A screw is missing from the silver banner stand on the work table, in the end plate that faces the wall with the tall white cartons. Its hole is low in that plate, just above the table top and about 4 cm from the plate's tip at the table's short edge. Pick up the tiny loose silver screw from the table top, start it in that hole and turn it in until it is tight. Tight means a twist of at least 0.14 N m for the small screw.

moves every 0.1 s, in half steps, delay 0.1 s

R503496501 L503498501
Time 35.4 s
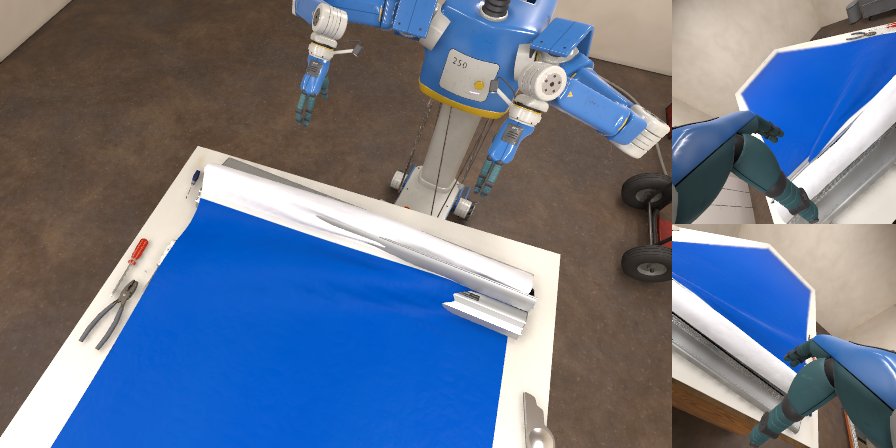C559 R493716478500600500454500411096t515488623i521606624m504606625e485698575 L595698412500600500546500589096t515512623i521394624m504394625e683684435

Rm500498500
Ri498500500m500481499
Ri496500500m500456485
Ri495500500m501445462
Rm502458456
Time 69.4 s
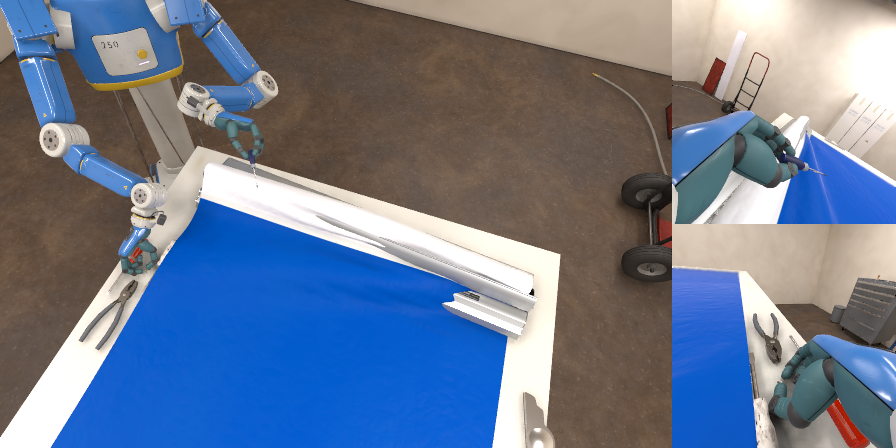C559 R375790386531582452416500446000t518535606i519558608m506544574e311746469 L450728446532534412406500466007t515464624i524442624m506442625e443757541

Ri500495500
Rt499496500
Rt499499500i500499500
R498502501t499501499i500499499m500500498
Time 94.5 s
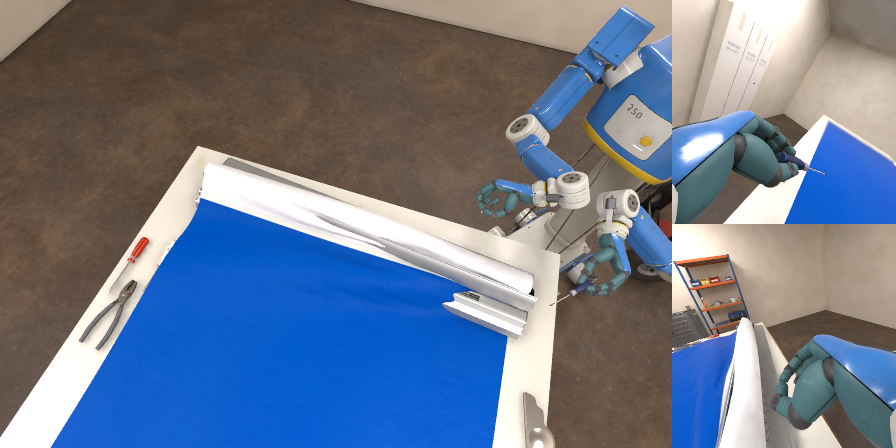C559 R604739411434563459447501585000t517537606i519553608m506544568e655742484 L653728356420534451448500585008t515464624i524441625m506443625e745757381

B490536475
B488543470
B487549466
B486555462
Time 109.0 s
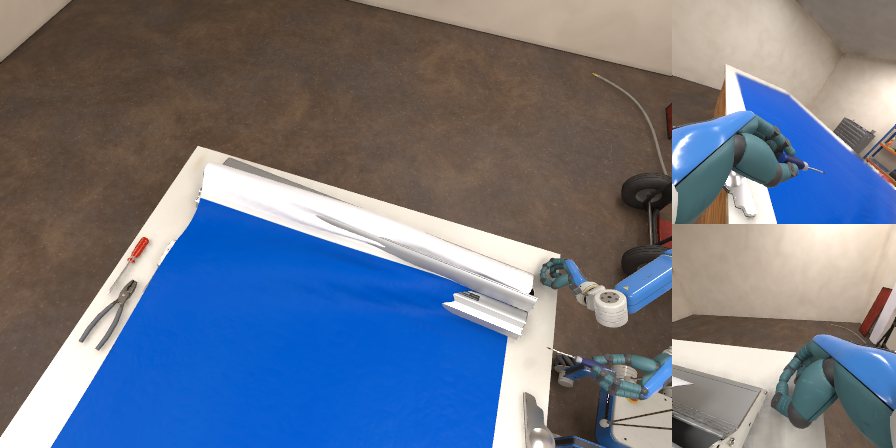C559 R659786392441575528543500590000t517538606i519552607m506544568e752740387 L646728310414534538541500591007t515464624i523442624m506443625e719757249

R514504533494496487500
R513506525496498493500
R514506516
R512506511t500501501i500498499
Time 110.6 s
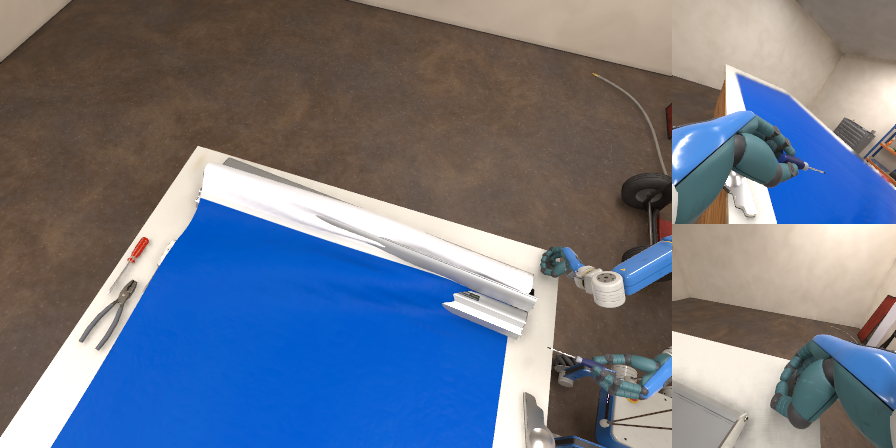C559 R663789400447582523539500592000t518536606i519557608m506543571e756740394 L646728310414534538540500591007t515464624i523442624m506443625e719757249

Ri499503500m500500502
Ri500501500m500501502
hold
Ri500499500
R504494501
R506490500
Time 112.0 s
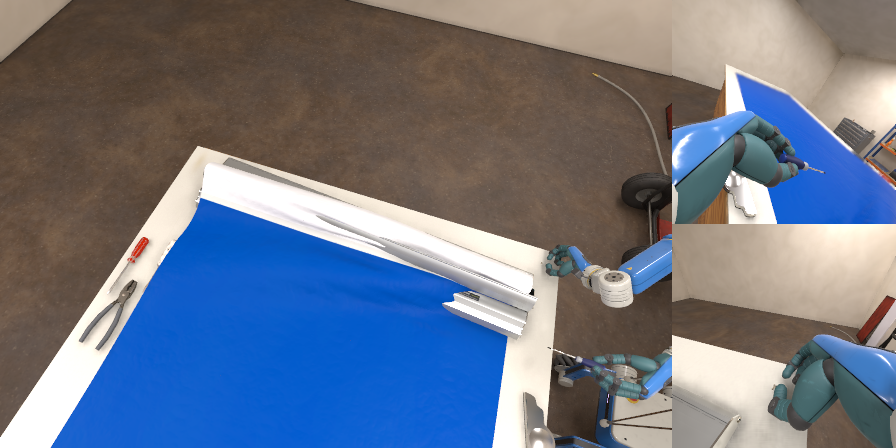C559 R666786399447582522539500592005t518533606i518561608m506543574e757740397 L646728310414534538540500591007t515464624i523442624m506443625e719757249

R502496499
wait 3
R503498501500496500500
R503498503500490500500
R504496505500484500500
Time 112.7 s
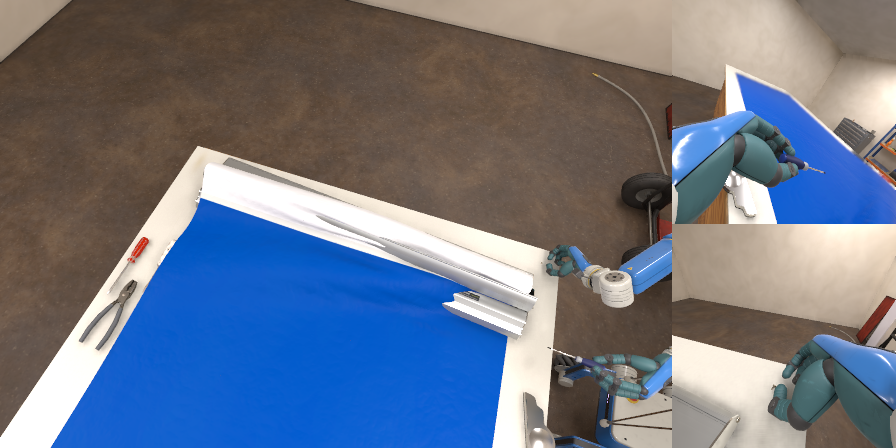C559 R666786398447582522539500592005t518533606i518561608m506543574e757740397 L646728310414534538540500591007t515464624i523442624m506443625e719757249

R504496505500476500500
R504496507500470500500
R505498509500464500500
R503496509500462500500
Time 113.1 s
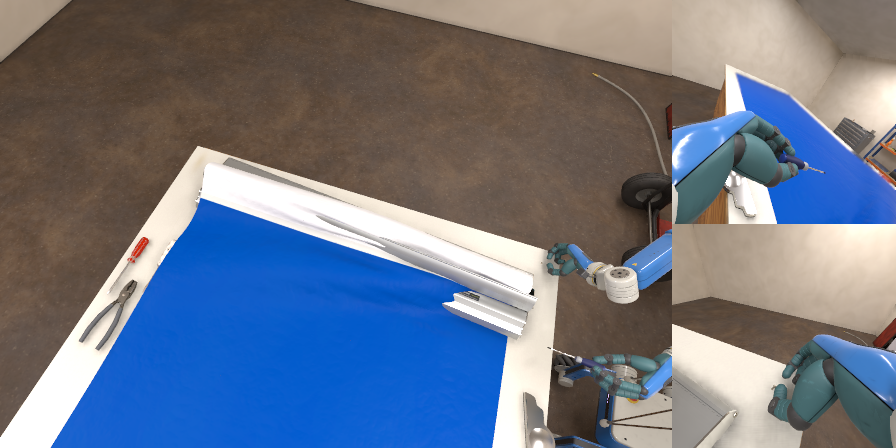C559 R666786399445582514525500597005t518533606i518561608m506543574e761741403 L646728310414534538541500591007t515464624i523442624m506443625e719757249

R503496509500462500500e534492550
R503494508498462501500e533488548
R504496507498460501500e536486549
R504498507500460500500
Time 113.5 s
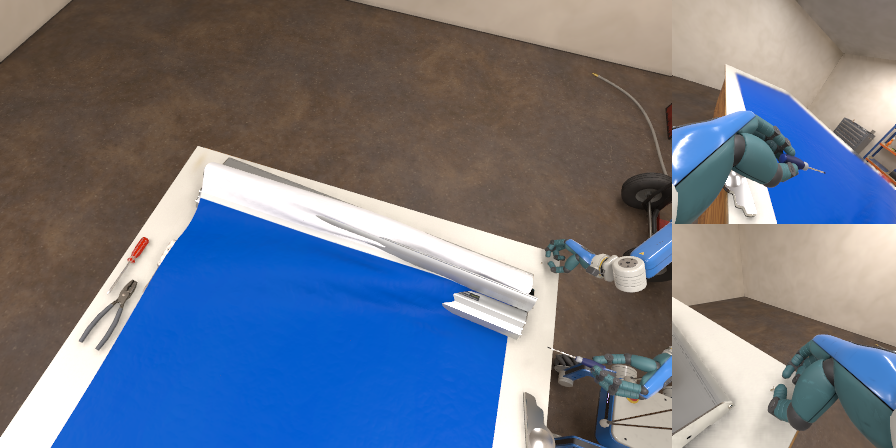C559 R666785400443582500500500600005t518533606i518561608m506543574e767740413 L646728310414534538541500591007t515464624i523442624m506443625e719757249

R503498508500460500500
R501498508500460500500
R501498508498460501500
R502498506500460500500
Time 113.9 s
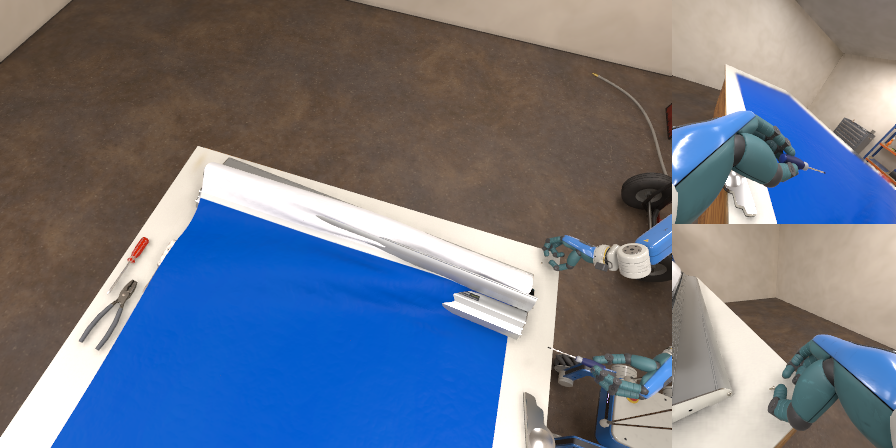C559 R666786401445582485474500597005t518533606i518561608m506543574e774738421 L646728310414534538541500591007t515464624i523442624m506443625e719757249

R502498506500462500500
R500500506500462500500e520476527
R500500506498462501500
R500498506498466501500
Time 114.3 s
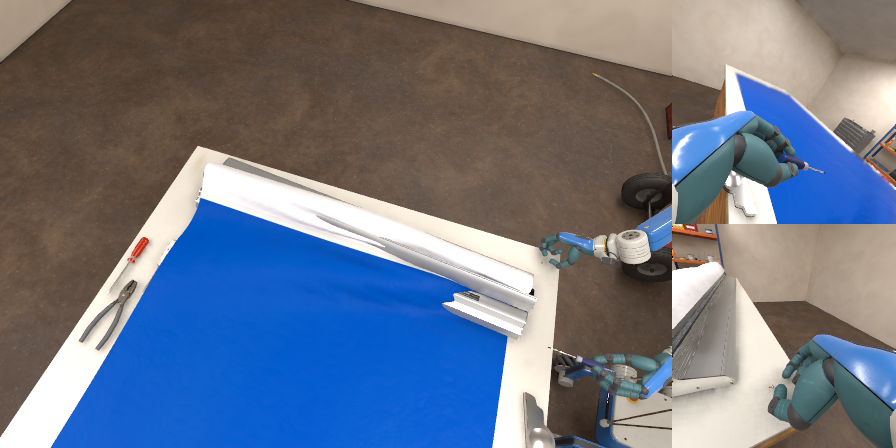C559 R666786401451582471450500587005t518533606i518561608m506543574e779735426 L646728310414534538541500591007t515464624i523442624m506443625e719757249

R499498504500470500500
R501498502500478500500
R501498502500486500500 Lt501483494i498509497
R503498501500494500500
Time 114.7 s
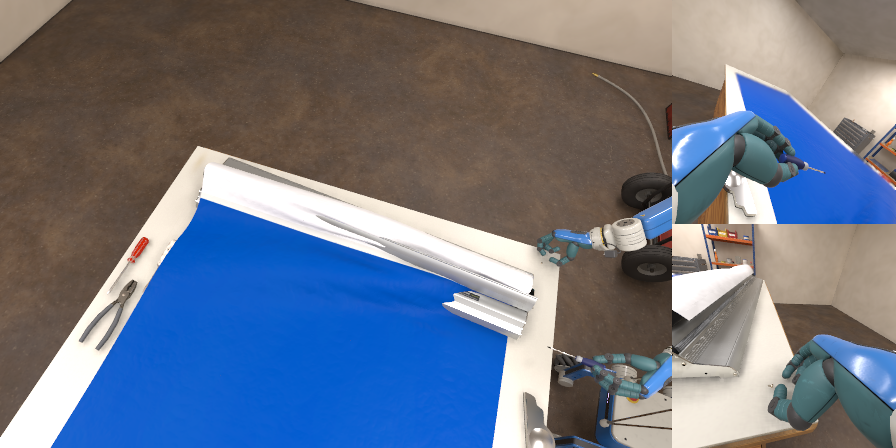C559 R666786402457582462433500575005t518533606i518561608m506543574e781731430 L646728310414534538540500591007t515464624i523442624m506443625e719757249

hold
hold
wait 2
R501498497
Lt501485494i499509497
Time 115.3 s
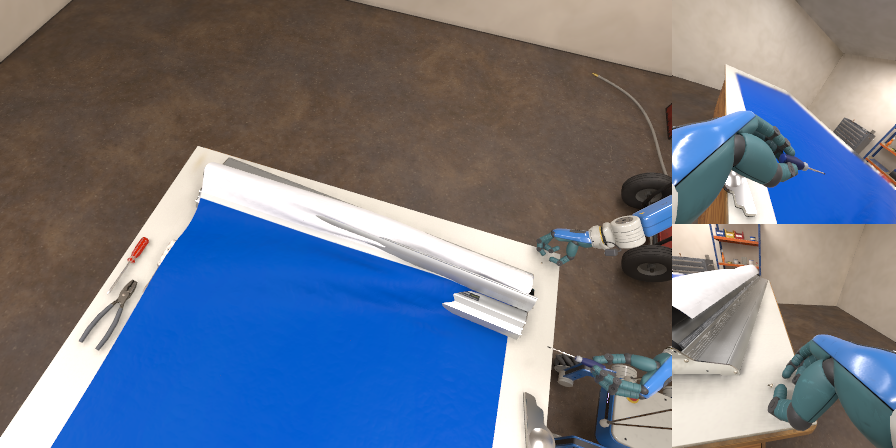C559 R666786402458582461431500573005t518533606i518561608m506543574e781730430 L646728310414534538540500591007t514464624i523441625m506442625e719757249

R501498497
hold
hold
R501498496 Lt502483494i498510496m500507497
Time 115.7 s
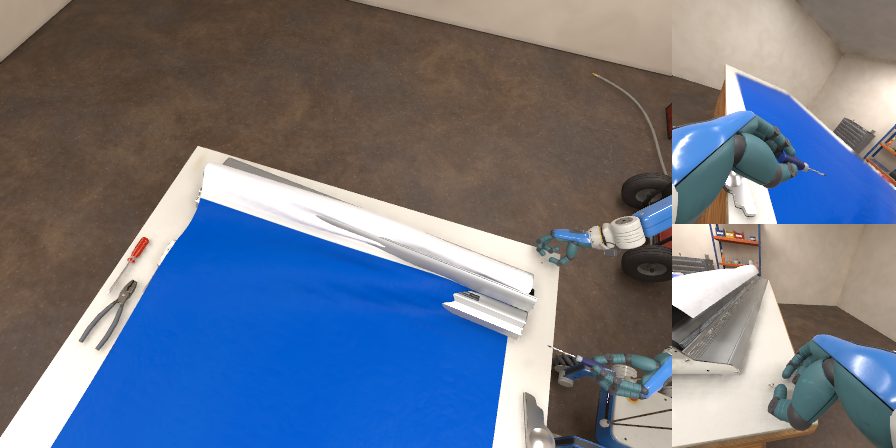C559 R666787402458582461431500573005t518533606i518561608m506543574e781731430 L646728310414534538540500591007t514464624i523442625m506442625e719757249

R498500494500498500500 Lt502482493
R496504493
R493506492
R492506490
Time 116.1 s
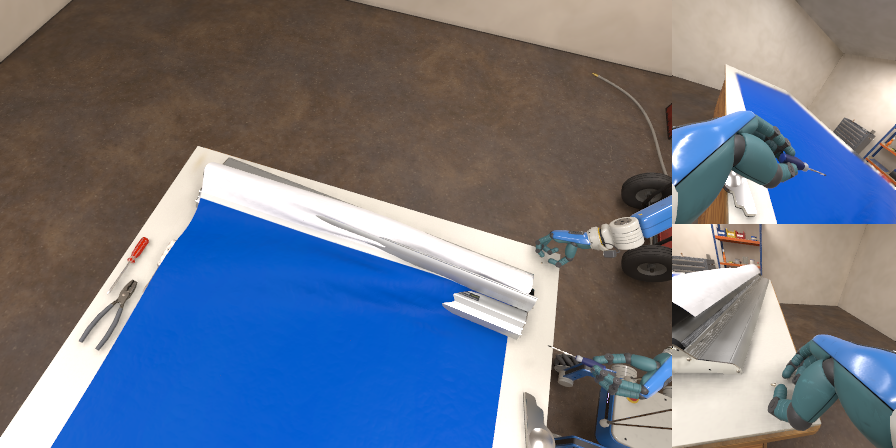C559 R665787401459582460431500572005t518533606i518561608m506543574e780731429 L646728310414534538540500591007t514464624i523442625m506442625e719757249

R492506490
R495504491
R498504494
hold
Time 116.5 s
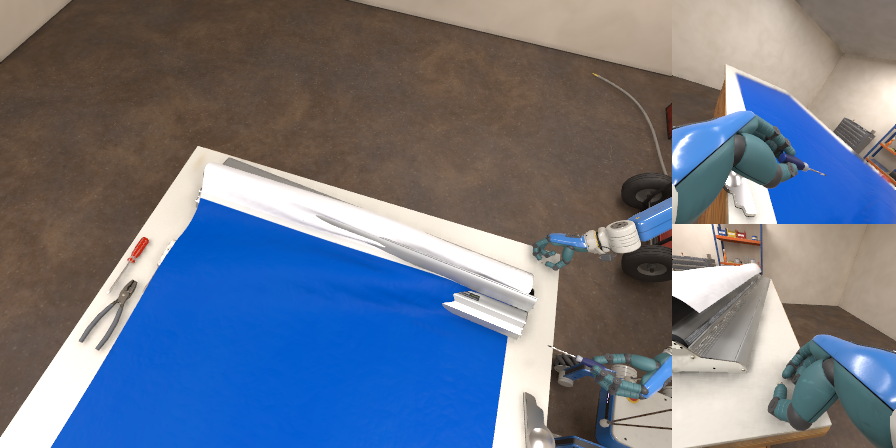C559 R663789399459582460431500572005t518533606i518561608m506543574e779732428 L646728310414534538540500591007t514464624i523442625m506442625e719757249

hold
hold
R502500499
R502504499
R502504499
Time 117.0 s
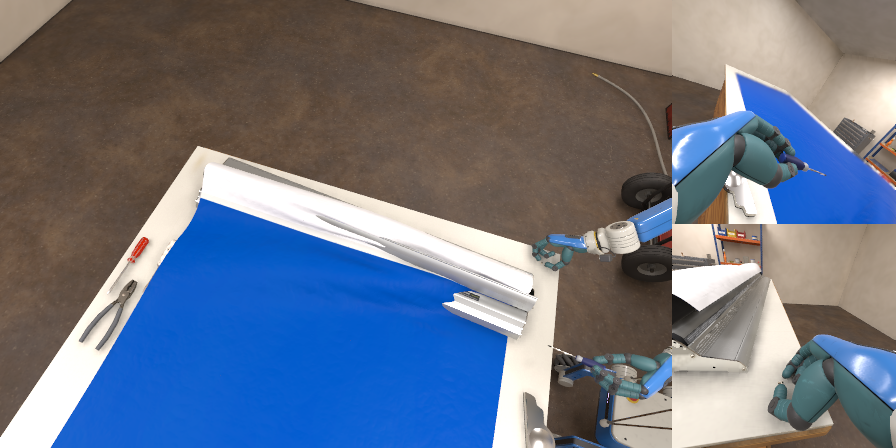C559 R663790399459582460431500572005t518533606i518561608m506543574e778733427 L646728310414534538540500591007t514464624i523442625m506442625e719757249

hold
R502504499500500500500
hold
Rt500500501i500501501
Rt500504501i501496501
hold
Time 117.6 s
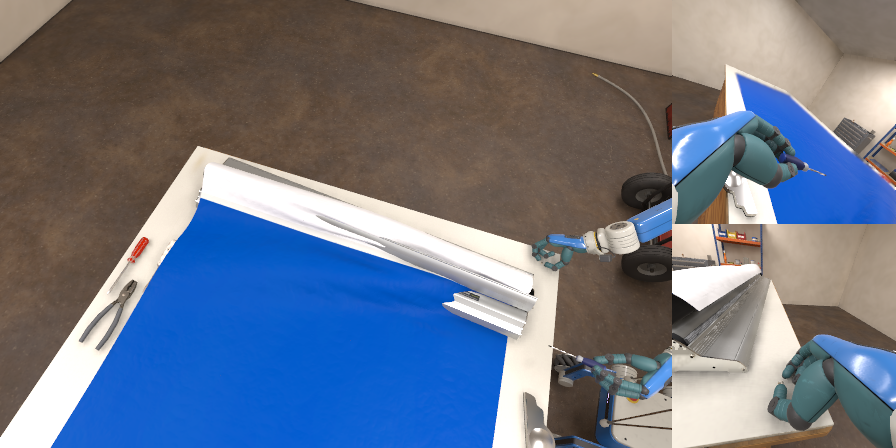C559 R663790400458582460431500572004t518533606i518561607m506543574e778733427 L646728310414534538540500591007t514464624i523442625m506442625e719757249

Rt499504500i500495500
Ri500495500
Ri500495500
Rt499497500i500495500
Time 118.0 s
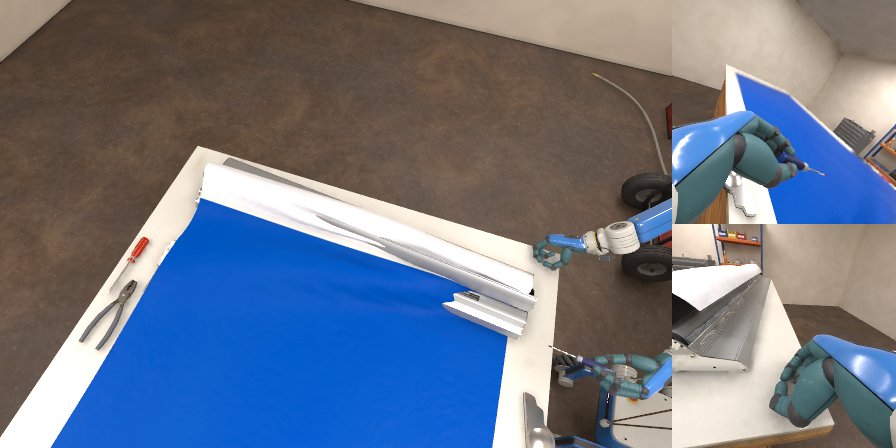C559 R663790399458582460431500572000t518537606i519555608m506543574e778733427 L646728310414534538540500591007t514464624i523442625m506442625e719757249

Rt500499499i500499499 Lt503482493
Rt500500499m500500497
Rt500502500i500500499
Ri500499500m500500497
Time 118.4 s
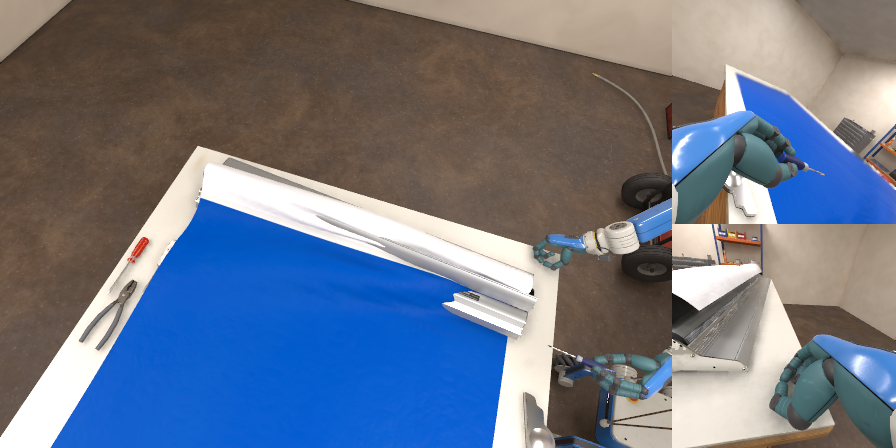C559 R663790399459582460431500572000t518536605i519553607m506543573e778733427 L646728310414534538540500591007t514464624i523441625m506442625e719757249

Rm500500497
hold
hold
R502498499
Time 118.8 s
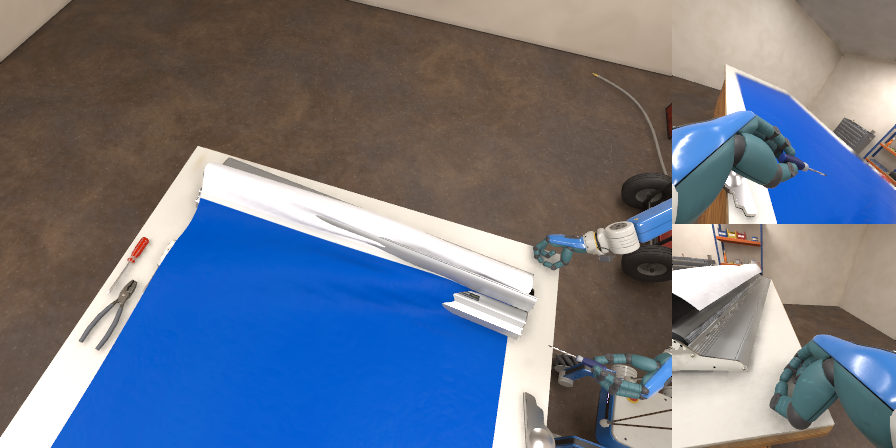C559 R663790399458582460431500572000t518537606i519553607m506544569e778733427 L646728310414534538540500591007t514464624i523441625m506442625e719757249

R502496499
R502492499
R502488499
R502484499t500502499m500500499
R502482499
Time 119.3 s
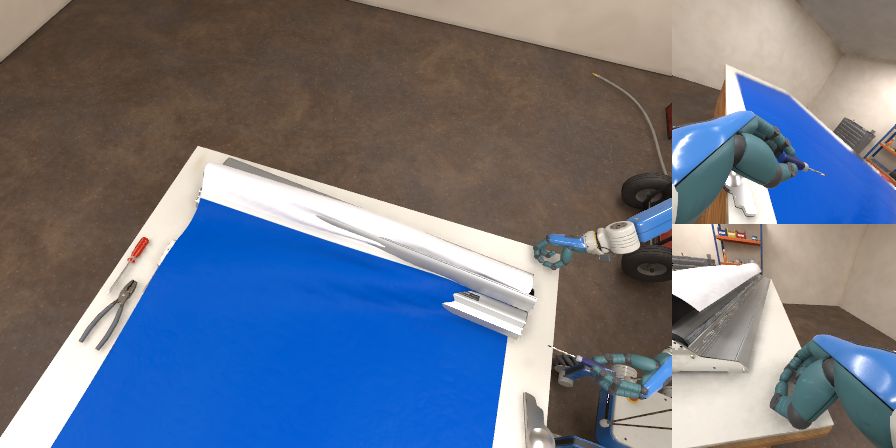C559 R663789399459582460431500572000t518537606i519553607m506543569e778733427 L646728310414534538540500591007t514464624i523441625m506442625e719757249

R502482499e499486504
R502482499
R502486499
R502490499
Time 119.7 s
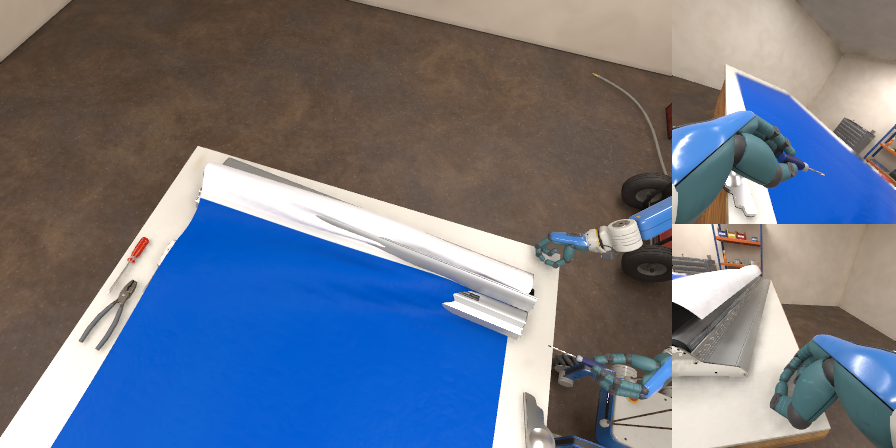C559 R663786399459582460431500572000t518537606i519553607m506544568e778731428 L646728310414534538540500591007t514464624i523441625m506442625e719757249

hold
hold
hold
R502488499
R502476499
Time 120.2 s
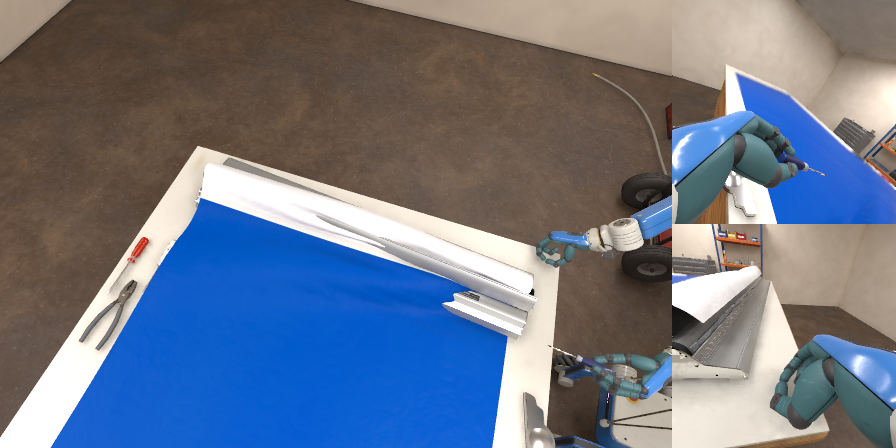C559 R663786399459582460431500572000t518537606i519553607m506544568e778730428 L646728310414534538540500591007t514464624i523441625m506442625e719757249

R502456499 L499498504497500503500i498511496m500508497
R503442497 L496500514494502506500
R504424492499504503500 L492502526487504513500
R504416488497510503500e495466510 L488504538481506519500t502485495i499510496m500506497
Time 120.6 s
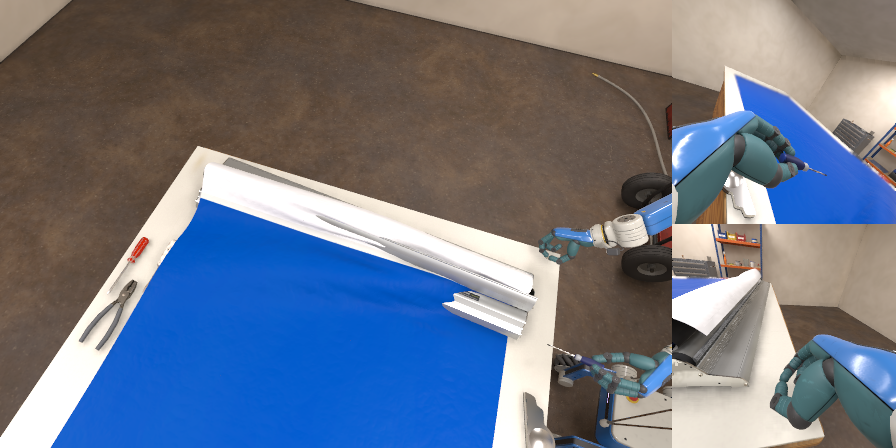C559 R663779399459582460431500572000t518537606i519553607m506544568e778727430 L646729311414533538541502591007t515464624i523441625m506443625e719757249

R506414481498516505500e494470506 L483504550477508525500t502489497i499508497m500504498
R506414473496520506500e487474500 L480506558474508528500
R506416468496524508500 L479506562472510531500
R505416465494526508500 L478508560472510529500t501487496
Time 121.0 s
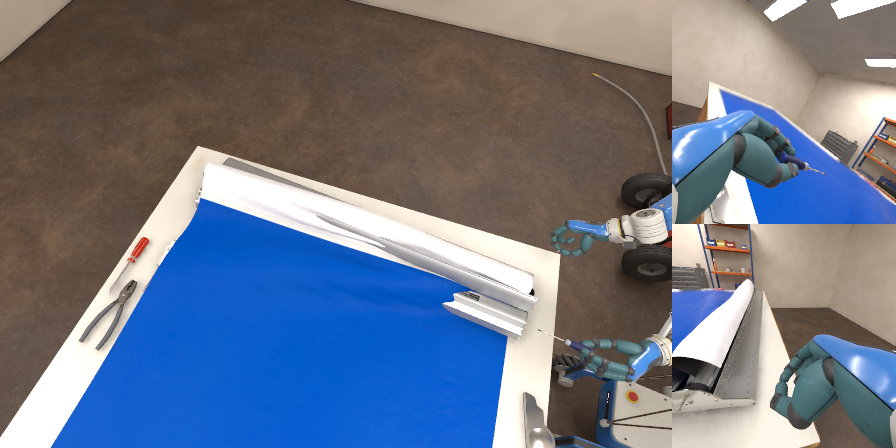C559 R664765397454580462436499577000t518537606i519553607m506544568e778722431 L643729319411527537543518588008t515465624i524442625m507443625e717755251

R506418462494528508500 L479508562472510529500
R507420464494528508500 L478508560472508529500e479482526
R508428468496524508500e469480483 L478508560472508531500e478480529
R506438473498520505500 L478506560470510531500
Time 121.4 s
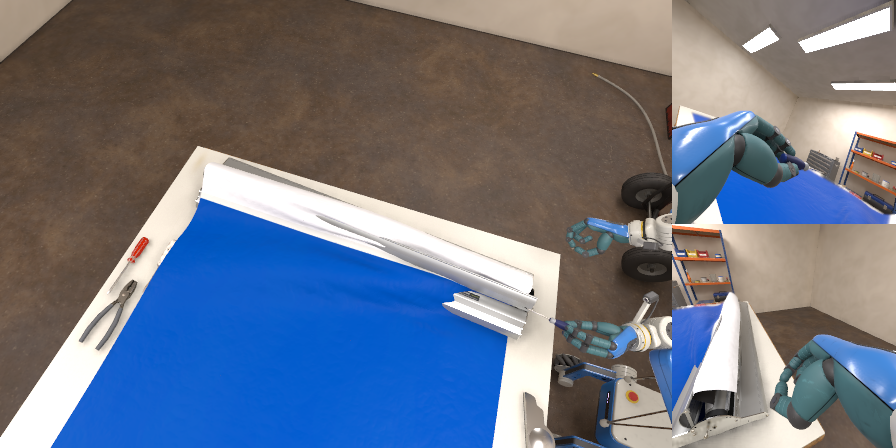C559 R664748390442576469453500588000t518537606i519553607m506544568e773719429 L637731332409516539541546579008t515465624i524442625m507443625e714752255

R505454477497514503500 L479508562470510529500
R504470486499510503500 L478506560472510529500
R504482492499506503500 L478506560472508529500t502486495
L478506560472508529500
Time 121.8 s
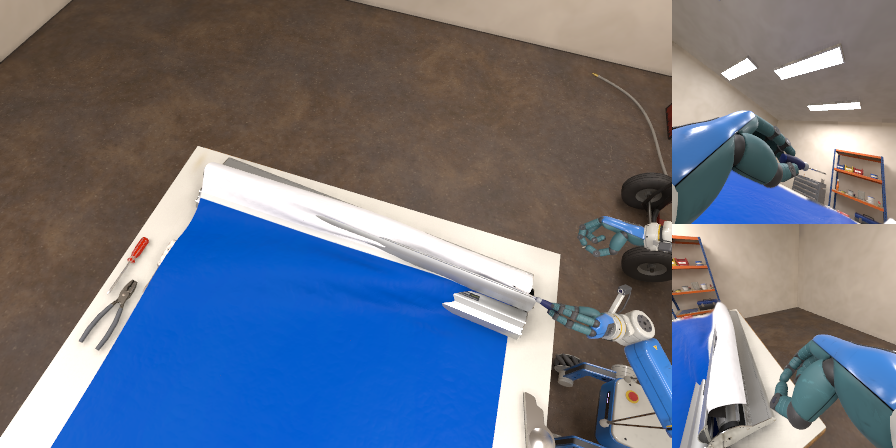C559 R665739386437573474463500593000t518537606i519553607m506544568e769716427 L633733344409505542534568565008t515465624i524442625m507443625e710749262

R502496499 L486506560475508525500t502485495i498508497m499505497
L495504559480508522500i498509497m499506497
L507500559484506516500t501485495
L516498558487504513500t502483494i498510496e498484551
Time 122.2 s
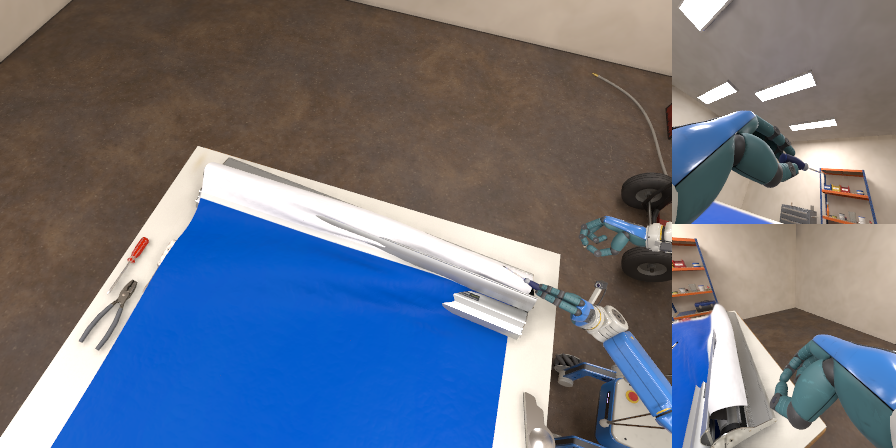C559 R665738386436573475464500593000t518537606i519553607m506544568e769716426 L629734356411497546524583551007t515464624i523441625m506443625e708745271

L521498556489504510500m500506497
L525498555492504507500t501489497i499508498m500504499
L526498550494502506500
L523496543494502506500t501489496i499508497
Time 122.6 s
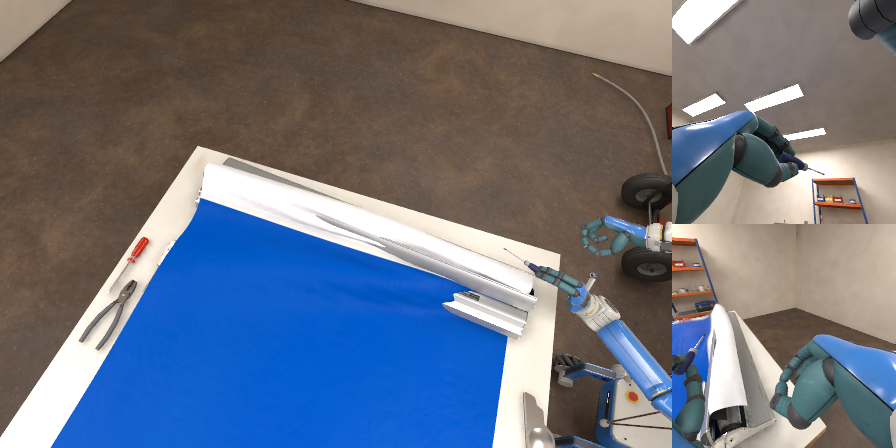C559 R665738386436573475464500593000t518537606i519553607m506544568e769716426 L632734367413494549519588544007t515464624i523441625m506443625e708743279

L517496530t501489496i499507497
L511496520t501490497m500503499
L505498509498500501500t501491497i499506498
Lt501490497m500503498
